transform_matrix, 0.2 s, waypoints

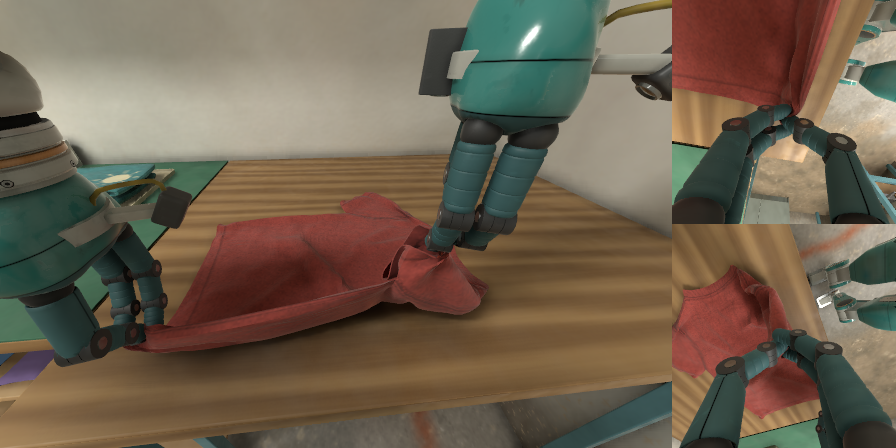R 337 -120 141, 0 0 -100, -92 38 0, 0, tips 0 -4 144, 12 -4 143, -12 4 147. L 335 167 56, 0 0 -100, -98 -18 0, 0, tips 0 6 143, 12 0 145, -12 3 143. Base. Head -6 34. Camera 196 -9 255, 82 -8 -57, -10 -100 0
right matrix: -0.381 -0.925 0.000 0.337 -0.925 0.381 -0.004 -0.120 0.003 -0.002 -1.000 0.141; gripper: 0.000; thumb: 0.000 -0.004 0.144; index: 0.012 -0.004 0.143; middle: -0.012 0.004 0.147
left matrix: 0.176 -0.984 -0.004 0.335 -0.984 -0.176 0.004 0.167 -0.005 0.003 -1.000 0.056; gripper: 0.000; thumb: 0.000 0.006 0.143; index: 0.012 0.000 0.145; middle: -0.012 0.003 0.143
base: 0.000 0.000 0.000
head: -0.099 0.601

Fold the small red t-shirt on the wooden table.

right matrix: -0.332 -0.943 0.001 0.342 -0.943 0.332 -0.004 -0.118 0.003 -0.002 -1.000 0.127; thumb: 0.000 0.019 0.129; index: 0.012 -0.017 0.135; middle: -0.012 -0.018 0.134
left matrix: 0.175 -0.985 -0.004 0.335 -0.985 -0.175 0.004 0.167 -0.005 0.003 -1.000 0.053; thumb: 0.000 -0.015 0.130; index: 0.012 0.017 0.135; middle: -0.012 0.016 0.135
